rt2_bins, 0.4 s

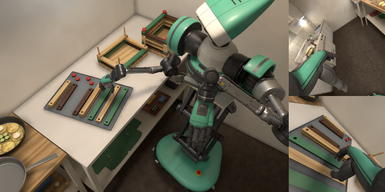R 362 -473 77, -1 0 -100, 42 -91 0, 43, tips 15 18 125, 24 76 126, 6 76 125, -10 41 66, -22 39 60. L 409 198 450, 0 1 -100, -87 -50 0, 96, tips 15 12 123, 21 -106 124, 4 -106 125, -13 -107 122, -28 -104 102. Base. Camera 851 445 1244, -41 -48 -77, -74 67 -3

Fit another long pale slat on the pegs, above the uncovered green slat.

0 151 154 116 129 128 134 141 128 128 128 128 128 128 128 128 128 128 128 128 128 128 128 128 128 128 128 128 128 0 128 128 128 128 128 128 128 128 128 128 128 128 128 128 128 128 128 128
